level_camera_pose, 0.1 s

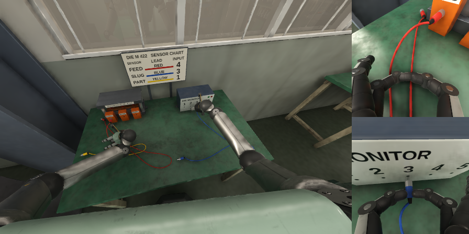R 173 668 639, -2 75 66, 98 -13 17, 7, tips 0 -15 130, 23 103 128, 0 10 130, -23 104 128. L -411 711 407, -67 65 36, 58 15 80, 0, tips 0 9 129, 23 -78 145, 0 -3 131, -23 -94 136. Base. Camera 718, 0 77 63, 100 0 0
R543667410498575566598487517007t500500500i500500500m500500500r500500500 L397678352433565536558515580000t500500500i500500500m500500500r500500500 B500500500

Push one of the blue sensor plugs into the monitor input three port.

R543667412498575566598487517000t500520486m500472477 L397678352434565538559513580000t500481486m500529473r500506504
